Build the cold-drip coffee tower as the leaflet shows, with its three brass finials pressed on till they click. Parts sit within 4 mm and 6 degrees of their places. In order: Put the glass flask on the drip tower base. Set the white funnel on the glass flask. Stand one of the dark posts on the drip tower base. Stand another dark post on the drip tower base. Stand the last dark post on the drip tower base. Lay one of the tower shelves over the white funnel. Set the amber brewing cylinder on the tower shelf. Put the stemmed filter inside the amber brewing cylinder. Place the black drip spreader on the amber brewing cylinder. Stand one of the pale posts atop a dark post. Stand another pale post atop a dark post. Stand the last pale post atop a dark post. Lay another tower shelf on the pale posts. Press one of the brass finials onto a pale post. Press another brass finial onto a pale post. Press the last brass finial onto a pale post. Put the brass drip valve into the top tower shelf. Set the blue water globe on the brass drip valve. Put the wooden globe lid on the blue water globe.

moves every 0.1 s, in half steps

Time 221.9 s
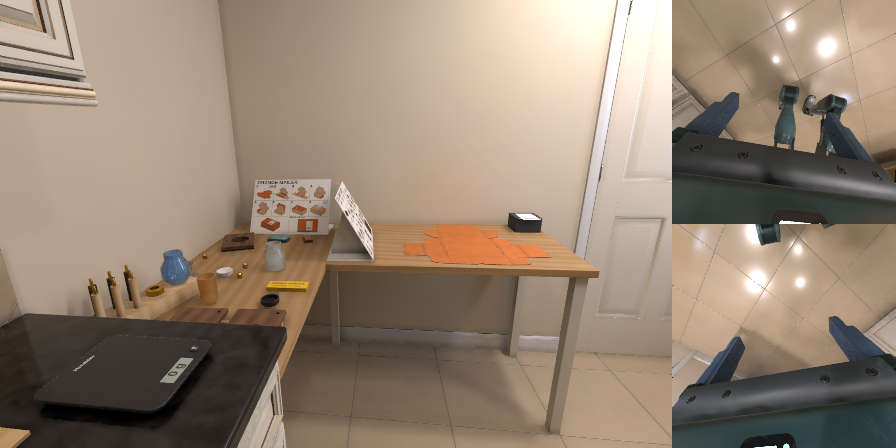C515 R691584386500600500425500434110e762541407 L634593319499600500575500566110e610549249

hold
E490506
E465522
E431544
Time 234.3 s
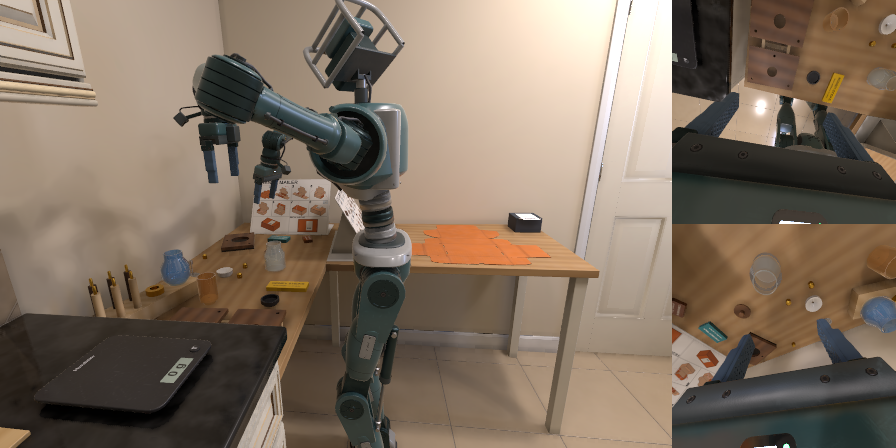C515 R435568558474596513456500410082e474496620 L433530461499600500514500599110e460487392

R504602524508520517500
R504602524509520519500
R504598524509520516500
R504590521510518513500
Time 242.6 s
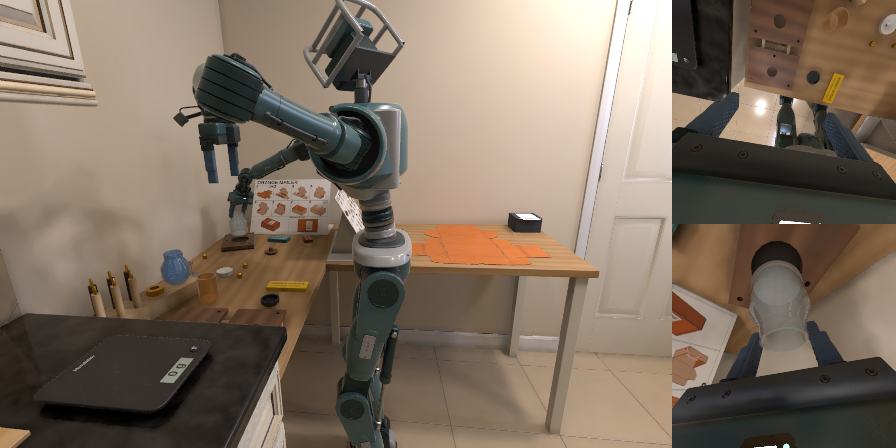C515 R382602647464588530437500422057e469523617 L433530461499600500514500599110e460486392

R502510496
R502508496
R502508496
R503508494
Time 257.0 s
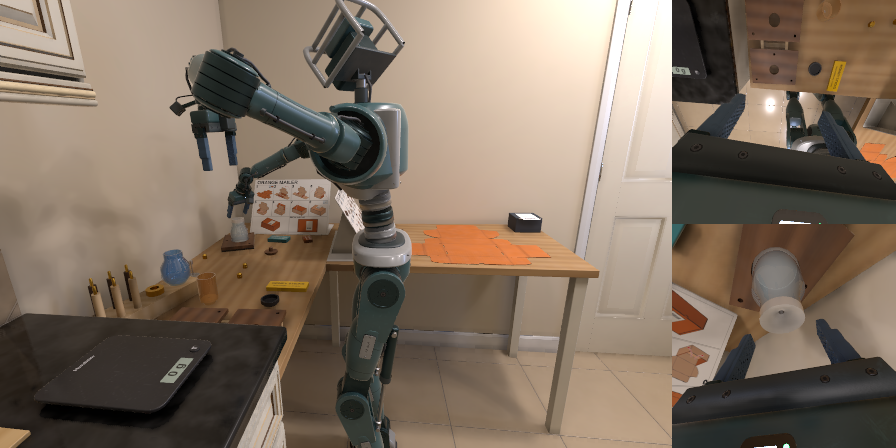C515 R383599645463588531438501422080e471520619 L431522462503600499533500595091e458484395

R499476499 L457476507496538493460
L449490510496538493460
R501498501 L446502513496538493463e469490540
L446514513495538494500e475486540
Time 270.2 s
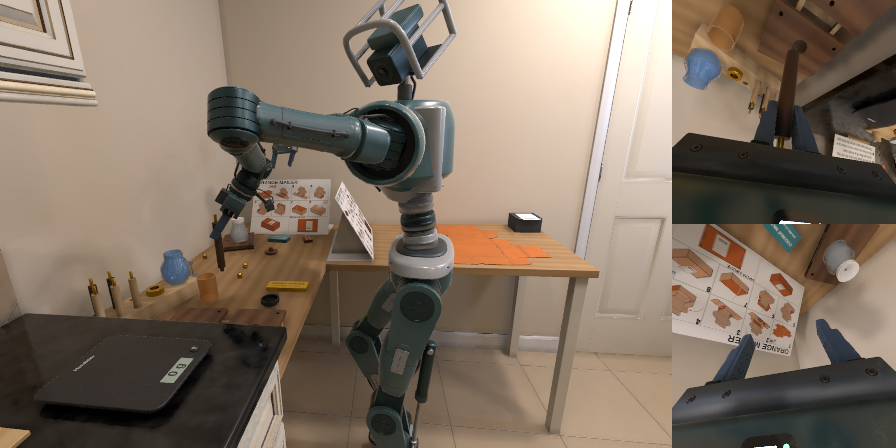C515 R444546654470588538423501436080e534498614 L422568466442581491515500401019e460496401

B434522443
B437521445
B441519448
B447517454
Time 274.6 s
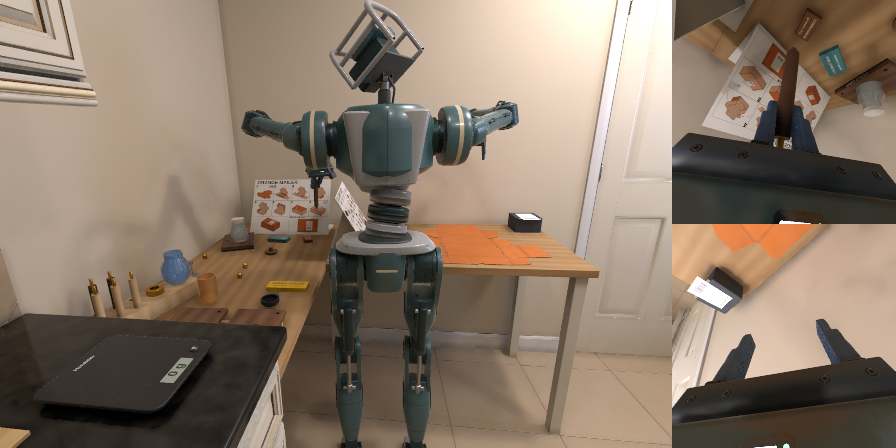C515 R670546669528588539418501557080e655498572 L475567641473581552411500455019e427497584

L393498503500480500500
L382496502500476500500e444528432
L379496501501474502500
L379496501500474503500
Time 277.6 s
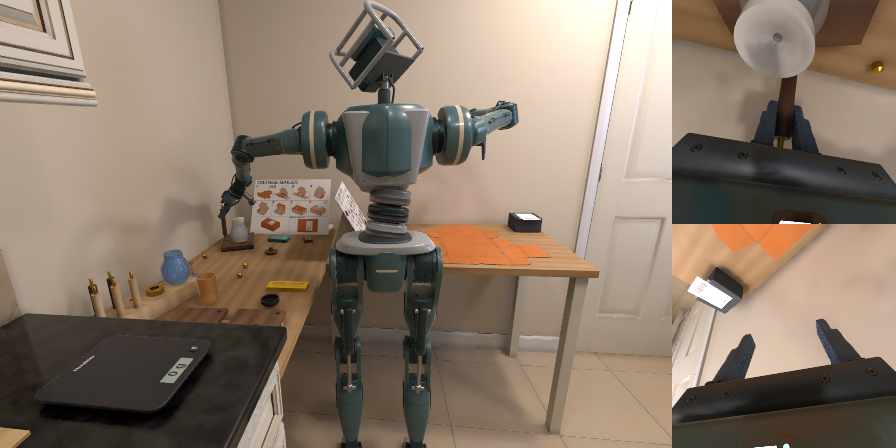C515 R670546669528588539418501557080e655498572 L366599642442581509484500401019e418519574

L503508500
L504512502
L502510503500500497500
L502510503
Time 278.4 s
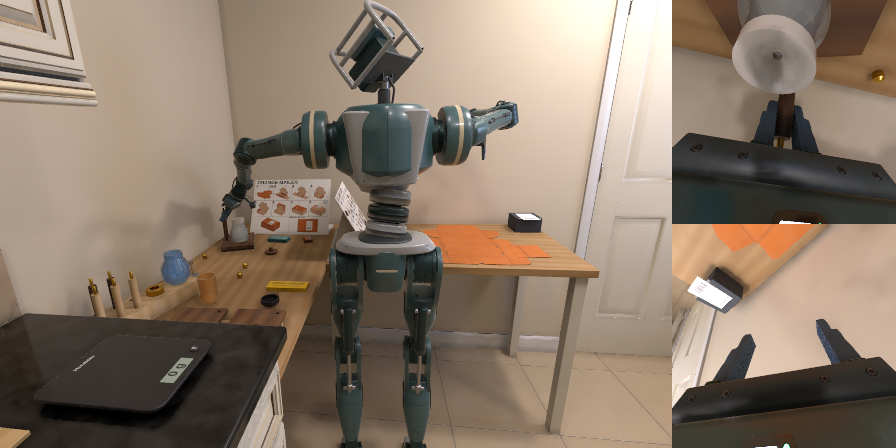C515 R670546669528588539418501557080e655498572 L367604643443581509485500401019e420522576

L500512500
L500512500
L500512500
L500512500
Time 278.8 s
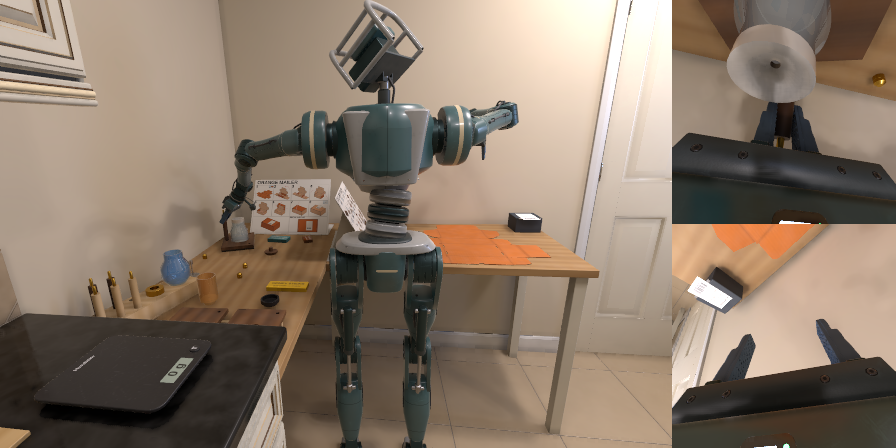C515 R670546669528588539418501557080e655498572 L367606643443581509485500401019e421523577

L500510500
L500506500
hold
L498502501
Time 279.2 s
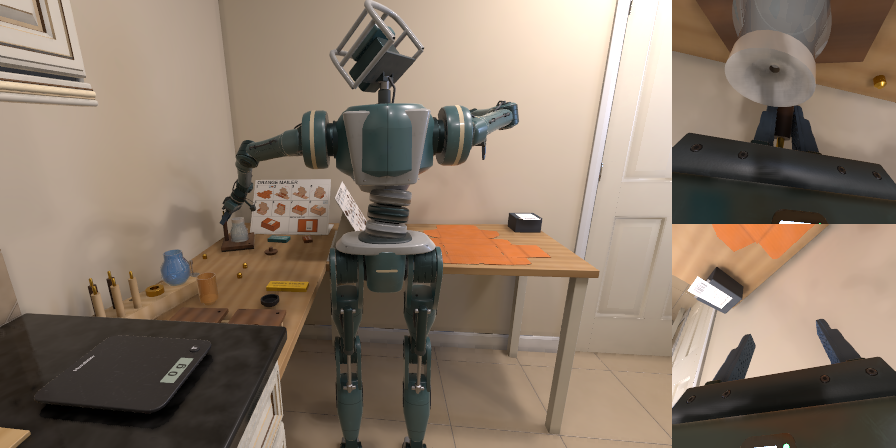C515 R670546669528588539418501557080e655498572 L367607643443581509485500401019e421524577

L500502500
hold
hold
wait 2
L500502500500500500518
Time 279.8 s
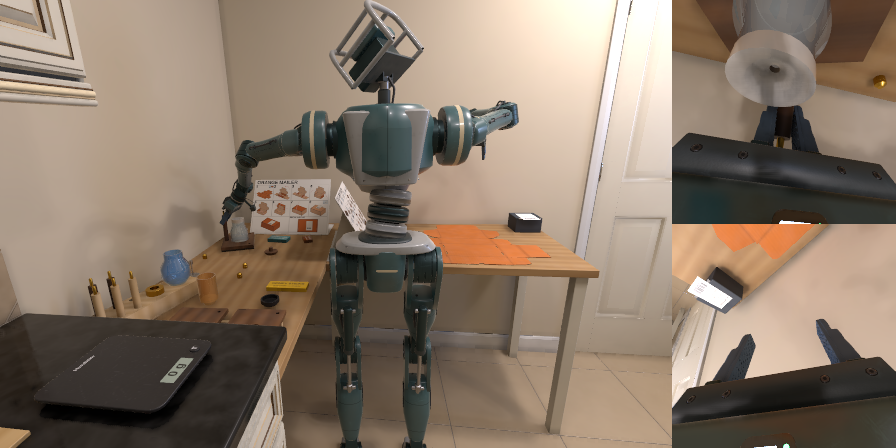C515 R670546669528588539418501557080e655498572 L367607643443581509485500401019e421524577

hold
hold
L499500498
hold
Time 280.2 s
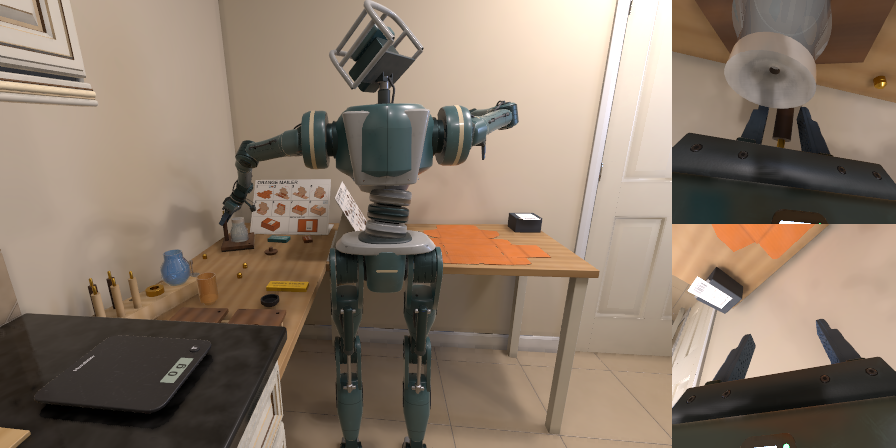C515 R670546669528588539418501557080e655498572 L367607643443581509484500401037e421524577

L500482500
L500460500
L500432500
L500412500
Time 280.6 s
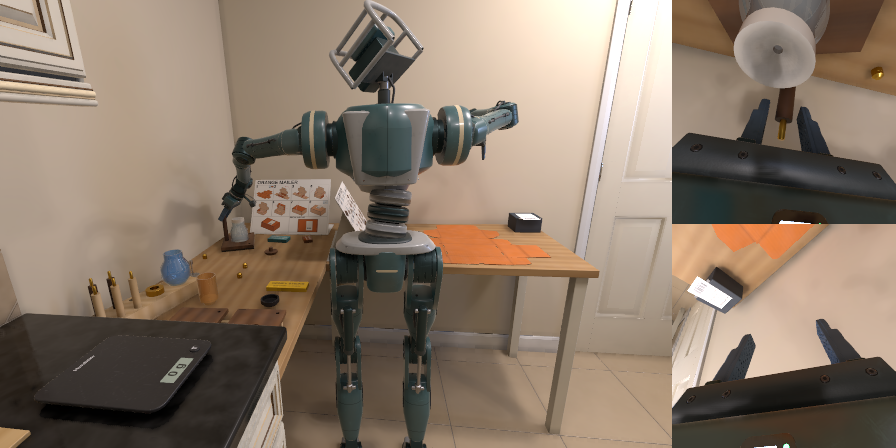C515 R670546669528588539418501557080e655498572 L367599643442581509484500401037e418519574

L510402500498502494500
L526402497499504488500
L553422494496508482500
L584446490495510478500
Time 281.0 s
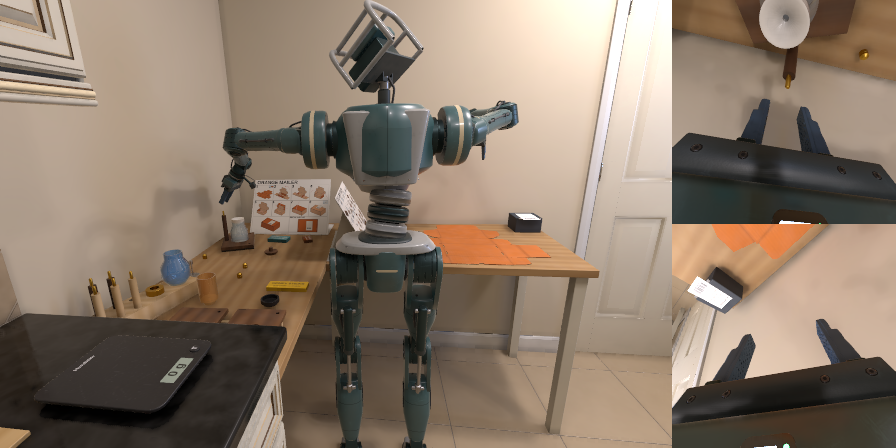C515 R670546669528588539418501557080e655498572 L372580642449585510481501402037e412511565

L603468488493512475500e488482469
L611480486493512475500e491484479
L613486485493512475500
L614490484492510473500
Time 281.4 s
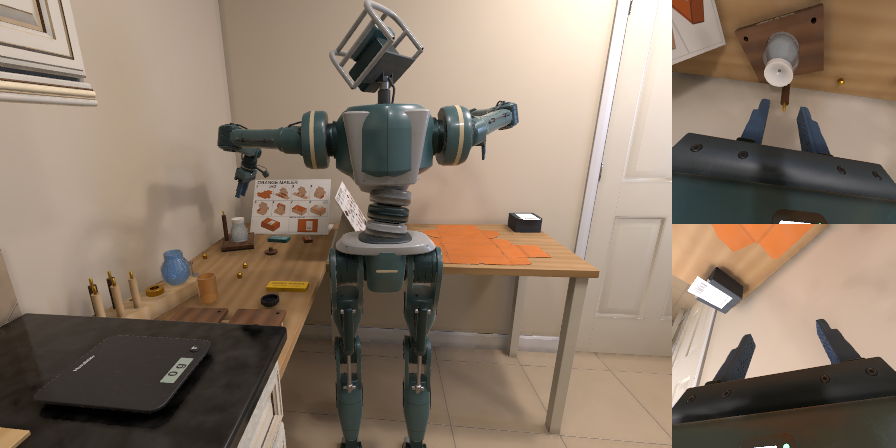C515 R670546669528588539418501557080e655498572 L394574639465593510472500404037e410508560

L614492484492510473500
L617492484492512473500
L617490484490512475500
L614490484489512473500
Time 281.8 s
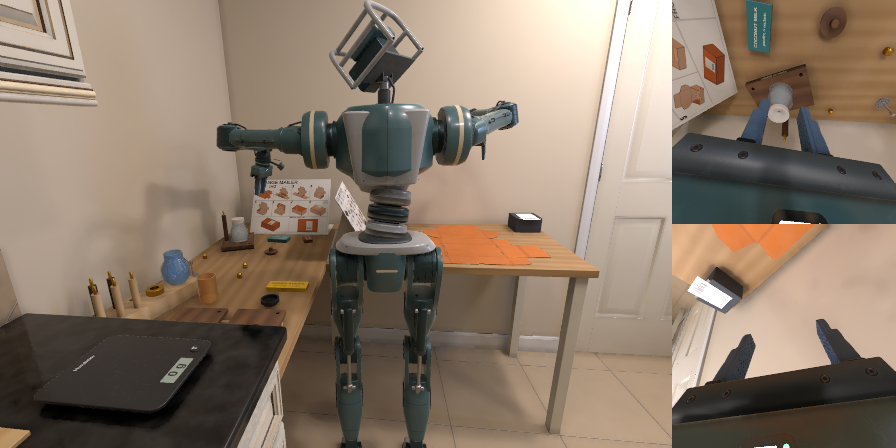C515 R670546669528588539418501557080e655498572 L418572635482598507464500407037e410508559

L606492485489510476500e508488517
L594492487491510479500
L574492490493508485500
L554494491496506488500
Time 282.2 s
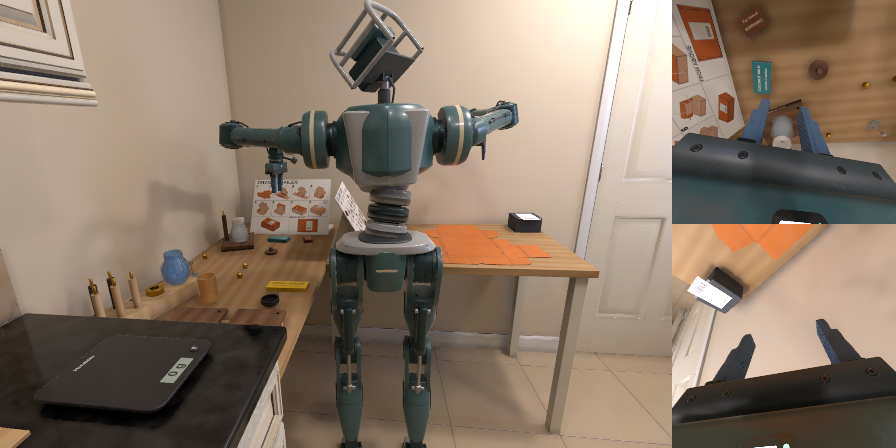C515 R670546669528588539418501557080e655497572 L437570632497600501458500409037e411506562

L532498495497502492500
hold
hold
hold
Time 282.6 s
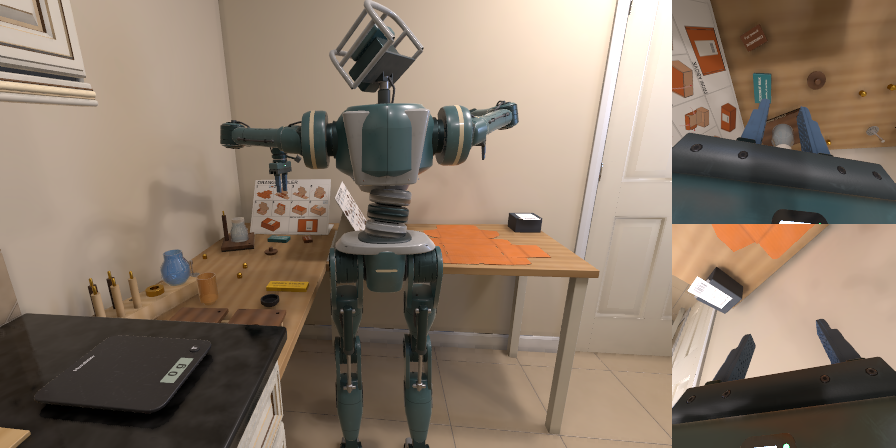C515 R670546669528588539418501557080e655498572 L441569632500600500457500410037e412506563

hold
B495498507
B485494523
B474490541
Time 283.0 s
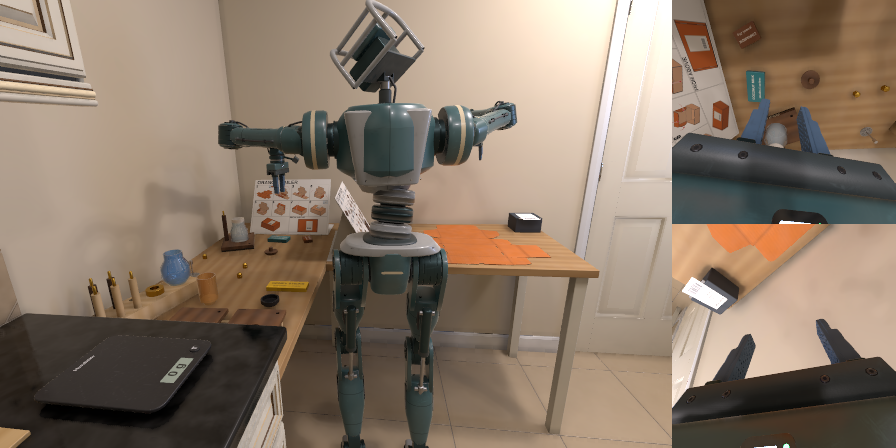C515 R664547671527588540416501554080e654498573 L438570624500600500461500408037e411506558

B467487552
B467487551
B474489540
L502500503 B487494522
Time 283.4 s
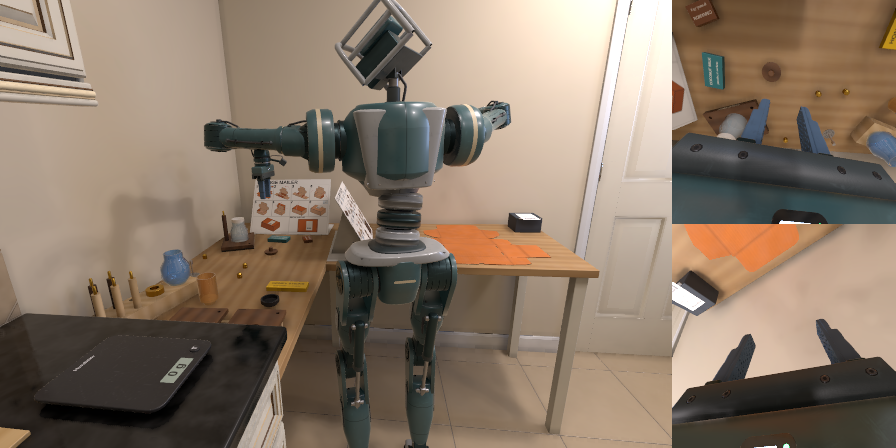C515 R647545673521588543409501542080e650497575 L429569596500600500473500404037e411506526

B498499514
B504502523
B506502541
B507502552
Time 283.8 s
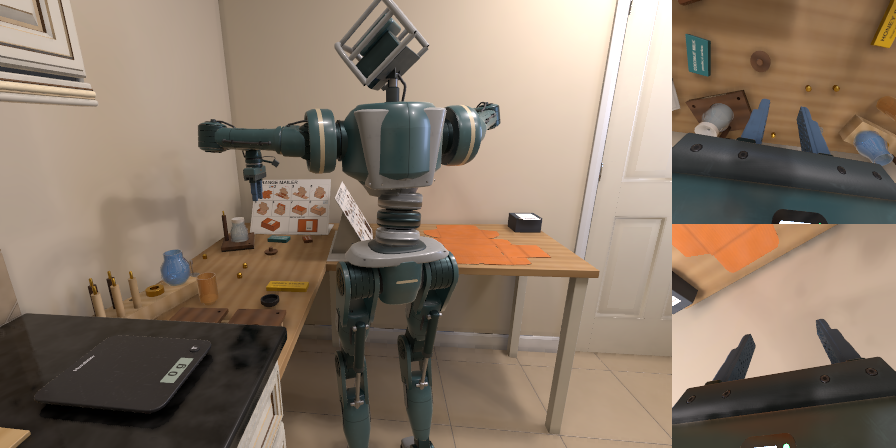C515 R632546683518588545406501534080e644498583 L420569588500600500481500402037e409506517

B506502552
B505502542
B502501523
hold
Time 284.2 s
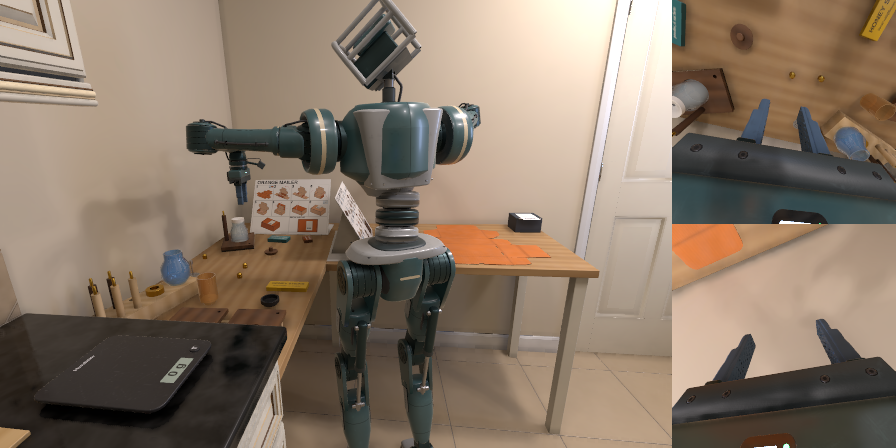C515 R611546692513588546403501525080e632497596 L411570577500600500491500400037e407506503

hold
hold
hold
hold
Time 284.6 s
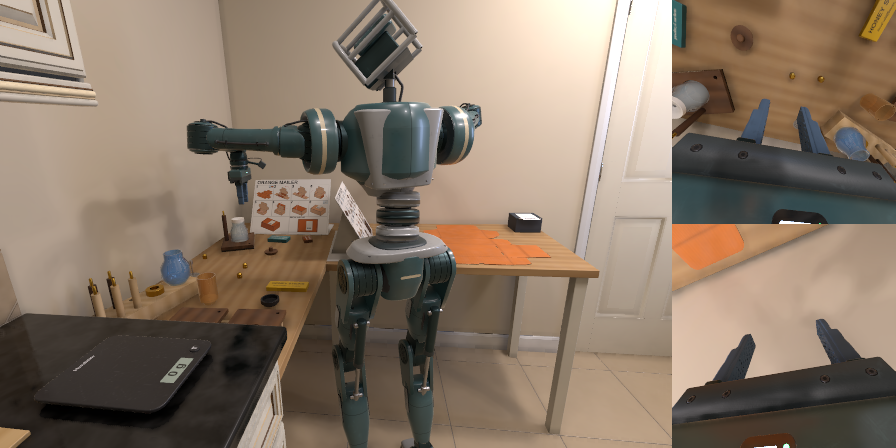C515 R612546692513588546403501525080e632497596 L411569577500600500491500400037e407506503

hold
hold
L493500492500492500500
L485502480499482498500
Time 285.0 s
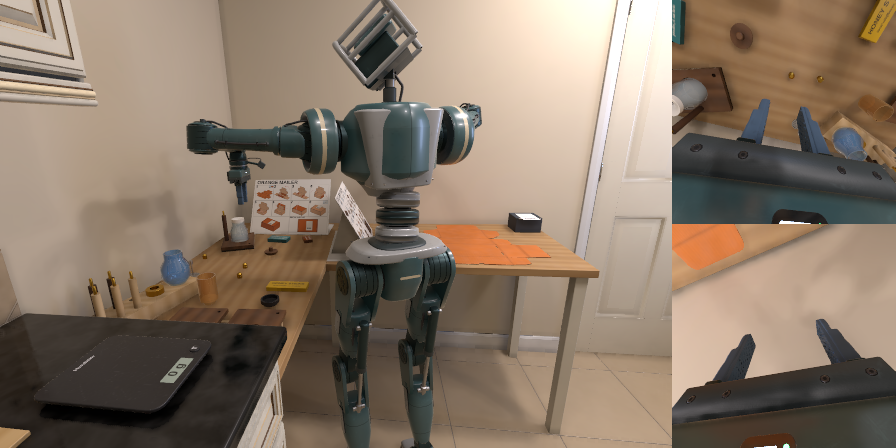C515 R612546692513588546403501525080e632497596 L410569576500600500495500400037e407507502

L479502467501474496500
L475502462501468496500
L471504457501462496500
L469504457499462498500
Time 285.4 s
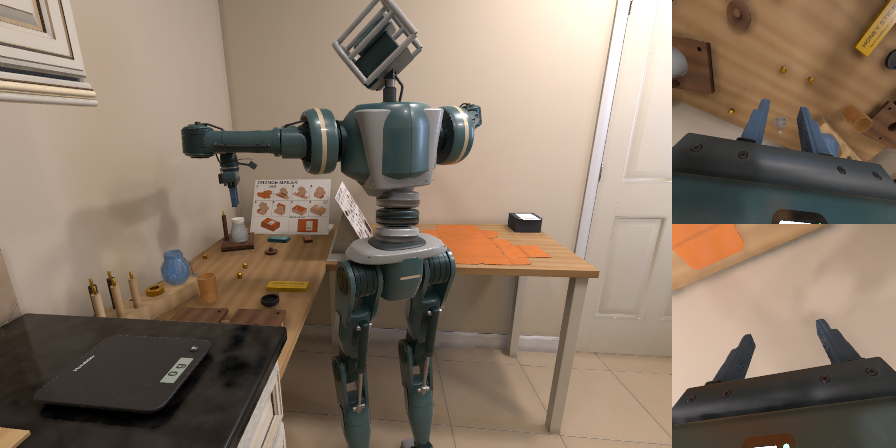C515 R612546692513588546403501525080e632497596 L405570568504600501519500402037e407508494

L469504455499462498500
L469502457501462496500
L469504457503460495500
L469504457501462497500
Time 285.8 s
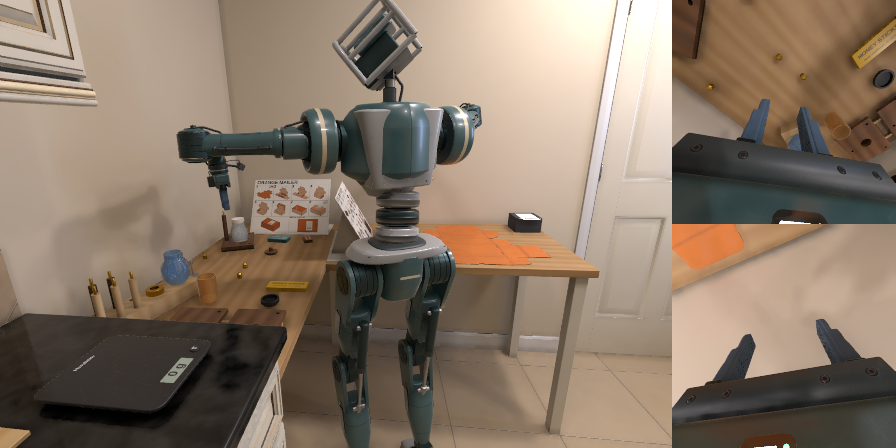C515 R612546692513588546403501525080e632498596 L399571559506600503545500411037e408511485

L469504457501462497500
L469502457501462497500
L467502458503462497500
L467502458503462497500
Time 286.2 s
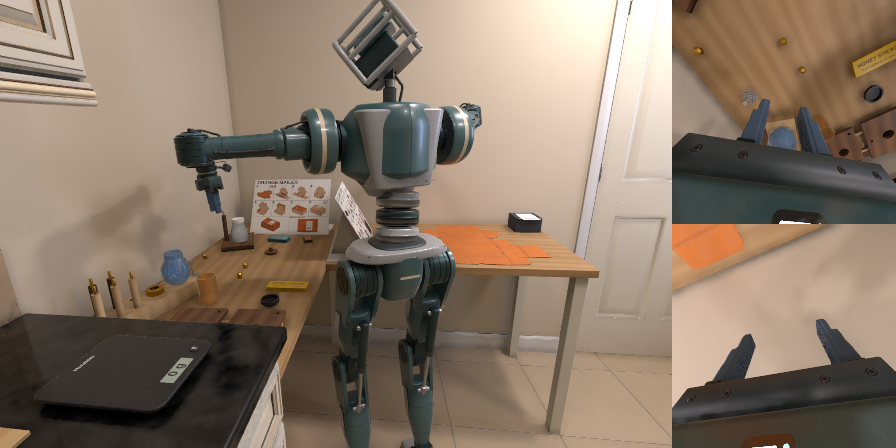C515 R612546692513588546403501525080e632498596 L392571551507600507568500426037e410513476

L467504458503462497500
L469504457503462497500
L469504455504462499500e516516463
L469502457502462499500e514516466
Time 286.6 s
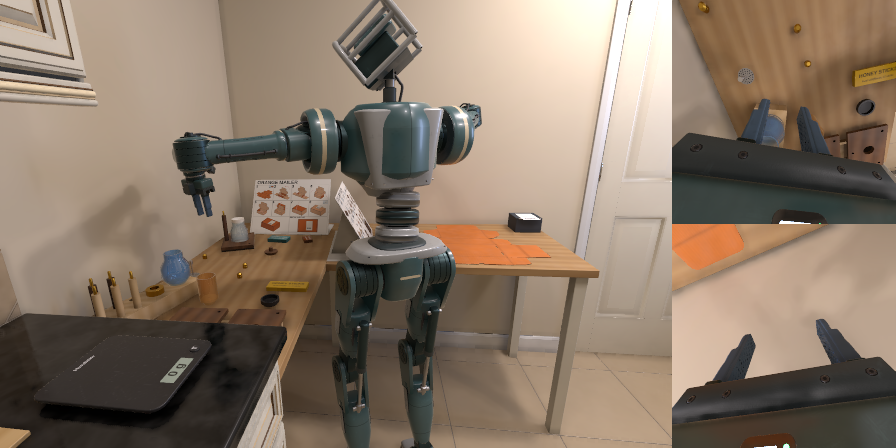C515 R612546692513588546403501525080e632498596 L386572542507599511585500448037e413515468

L467502458502462499500e515512468
L467504458504462499500e515514470
L467504458504462499500
L469504457504462499500
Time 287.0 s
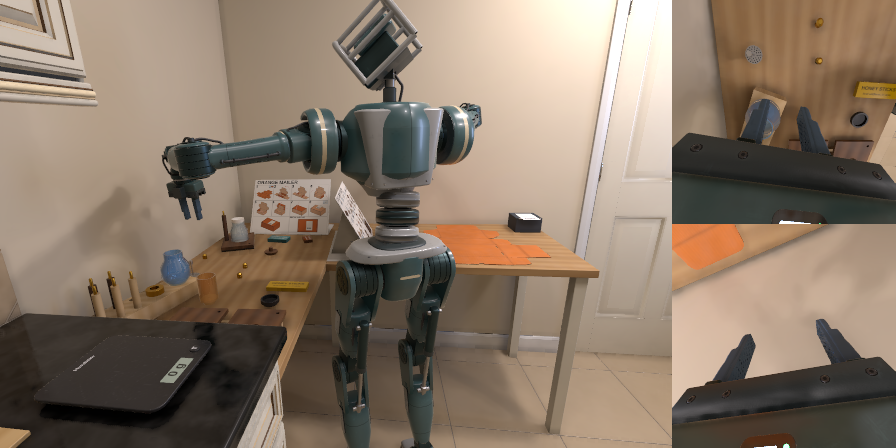C515 R612546692513588546403501525080e632497596 L379573533504599515596500473037e416518462

L467502458504462499500
L467502458504462501500
L467502458504462501500
L467504456504462501500
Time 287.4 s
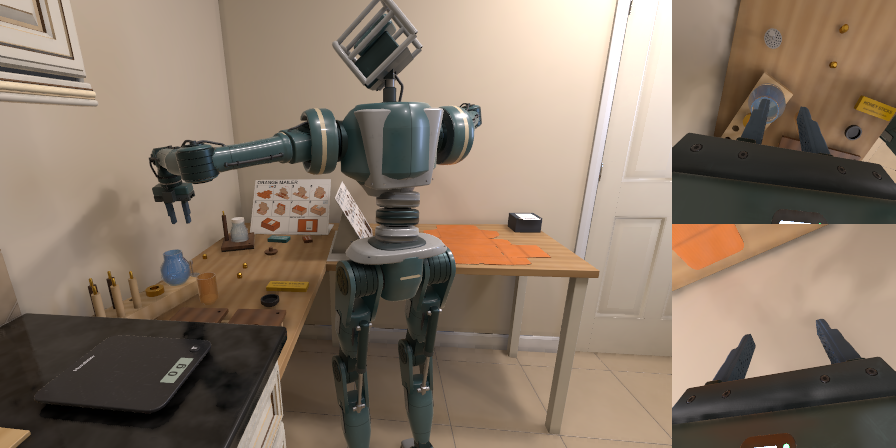C515 R612546692513588546403501525080e632497596 L372574524500598519600500501037e419520456

L467504458503462501500
L467504458503462501500
L467502456505462503500
L467502456505462503500e513512483
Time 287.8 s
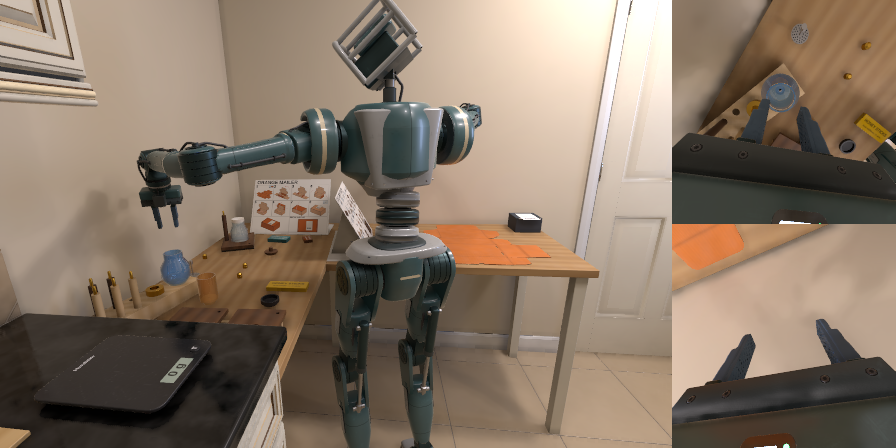C515 R612546692513588546403501525080e632497596 L365574515494597521596500528037e422521452

L467502456503462501500e514512485
L466504459503462501500e513510487
L465504457503462503500
L467504456503462503500
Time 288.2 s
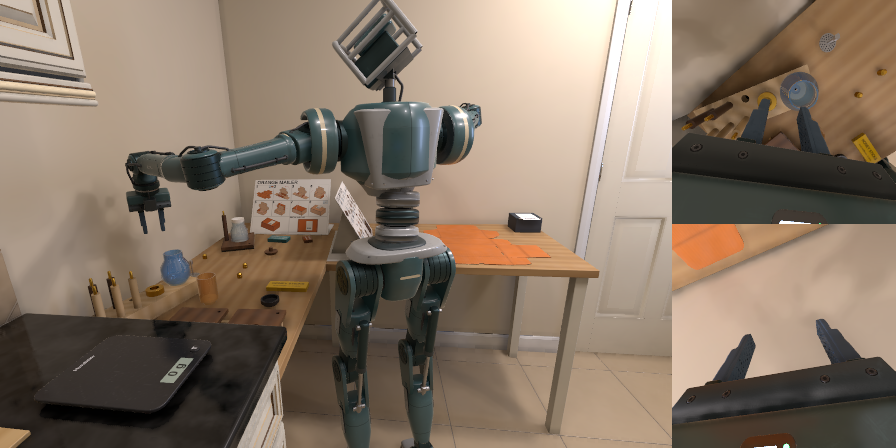C515 R612546692513588546403501525080e632497596 L358575507487597521585500553037e424523449

L466502454503462503500
L467502456503462503500
L466502454503462503500
L466504454504462505500
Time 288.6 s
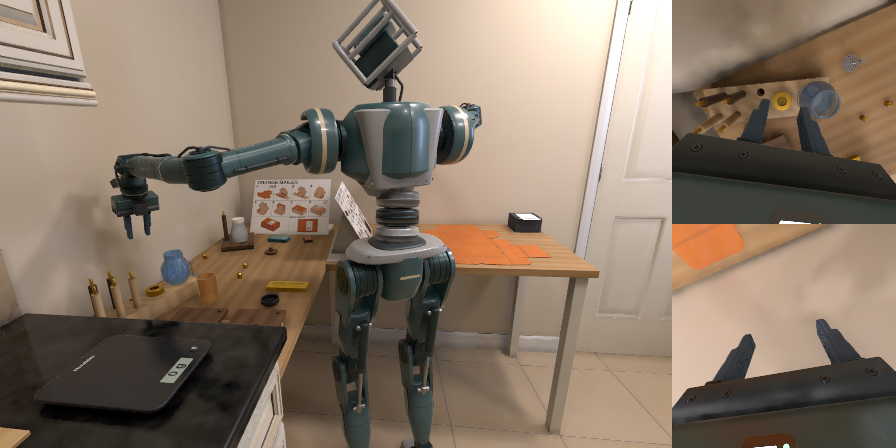C515 R612546692513588546403501525080e632497596 L351576497480596519567500574037e426523448

L467504456502462506500
L467504456501462504500
L467506456501462504500e501508502
L467508456502462506500
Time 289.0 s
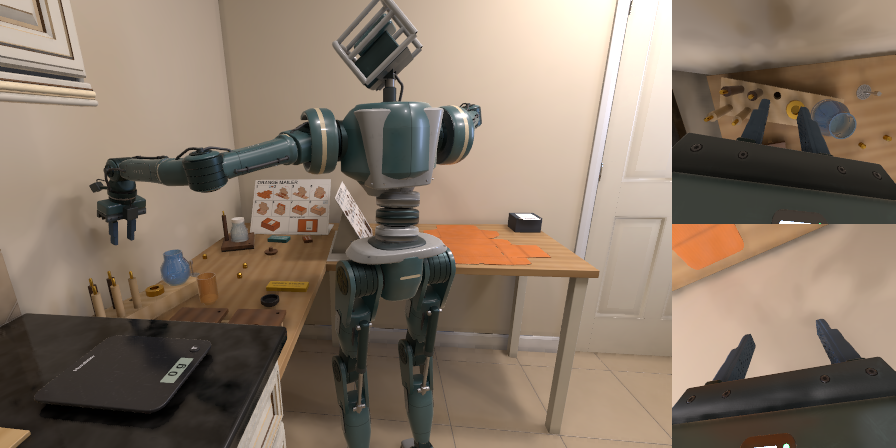C515 R612546692513588546403501525080e632497596 L344577488472595514544500590037e426523447

L469512455502462506500
L471516455501464504500
L473520462499468504500
L478524469499472504500
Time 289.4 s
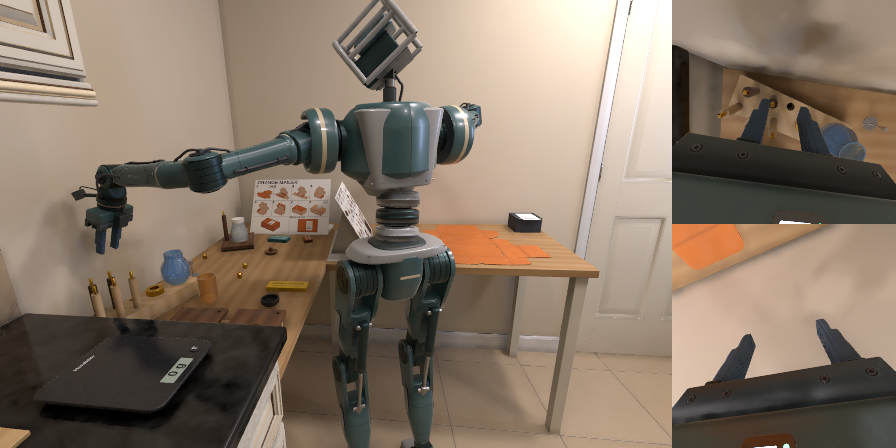C515 R612546692513588546403501525080e632497596 L338581480467594507521500598037e426524448

L484530478501484502500
L489532485
L495522491
hold
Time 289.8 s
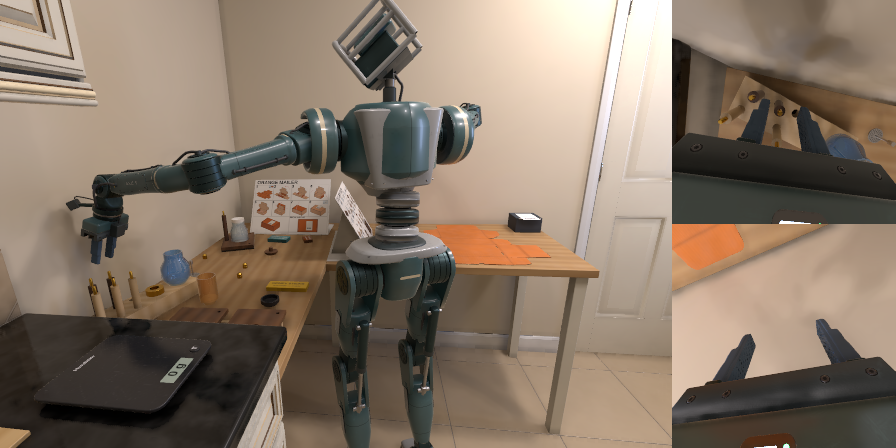C515 R612546692513588546403501525080e632497596 L336586477467594506516500599037e425525450

hold
hold
L502522499
L504546499498500501500
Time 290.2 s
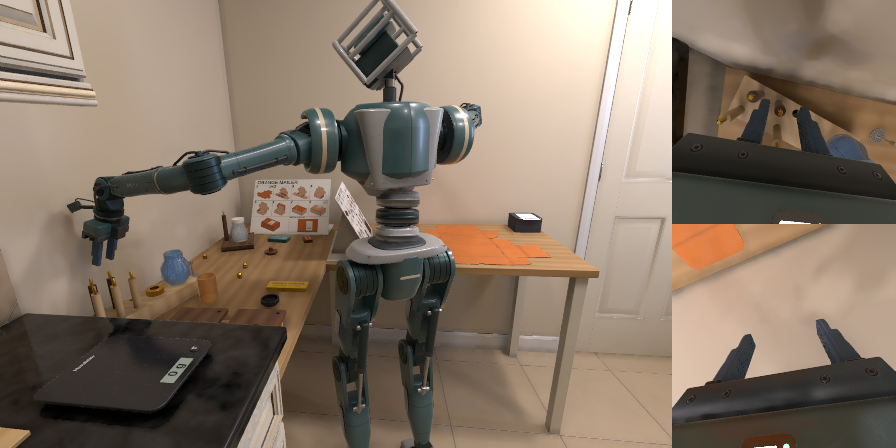C515 R612546692513588546403501525080e632497596 L336589477466594506516500599037e425525450

L504562499
L502568499
L502570499
L500566500e497526516
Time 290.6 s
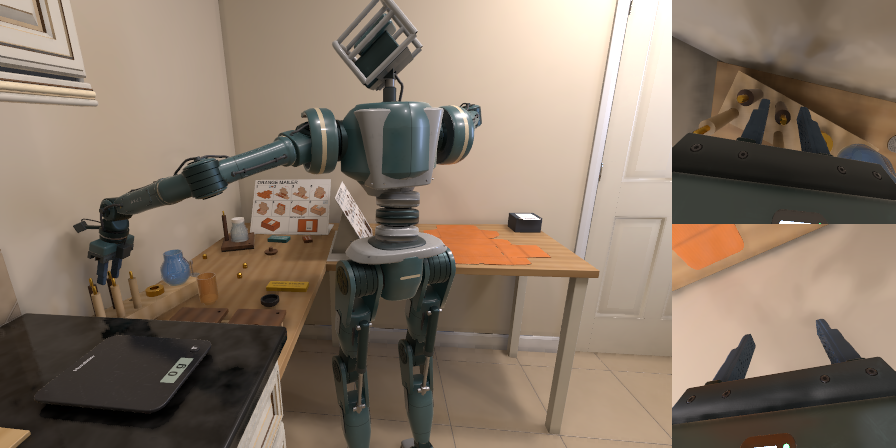C515 R612546692513588546403501525080e632497596 L337603477466594505516501599037e424528452

L500552500
L500538500
L500520500
hold
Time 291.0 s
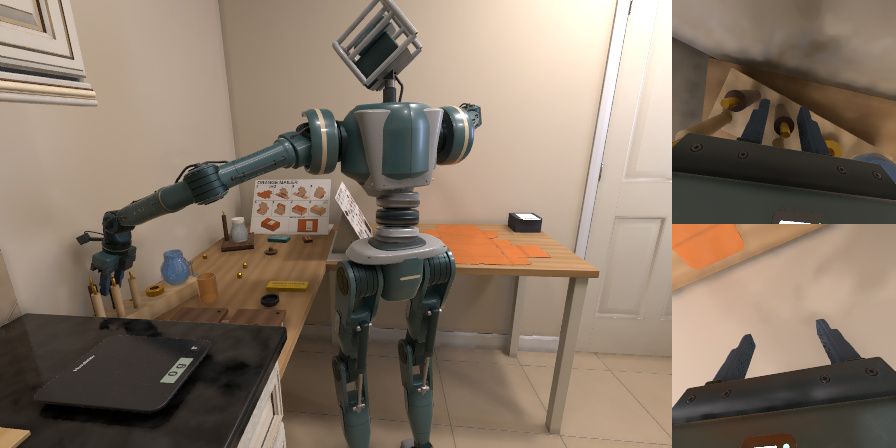C515 R612546692513588546403501525080e632498596 L336610477466594505516500599037e423532454

hold
L502500499500500500463
hold
hold
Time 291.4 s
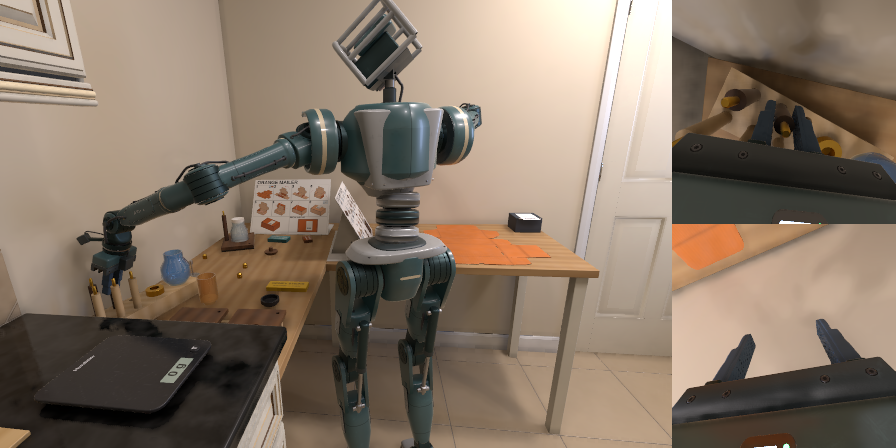C515 R612546692513588546403501525080e632498596 L337610477466594505516500599020e423532454

hold
hold
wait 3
L500474500
L500446500
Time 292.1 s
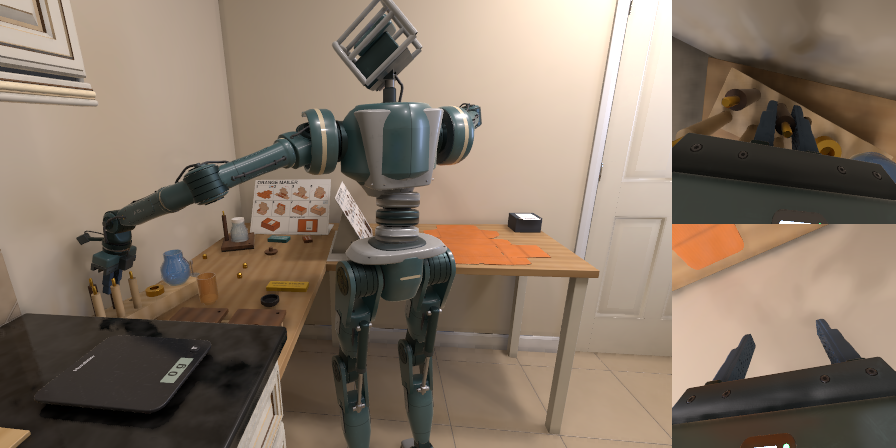C515 R612546692513588546403501525080e632498596 L337608477466594505516500599019e423531454

L498418501
L499400504
L501390516500504500500
L506396532500506500500e506478487
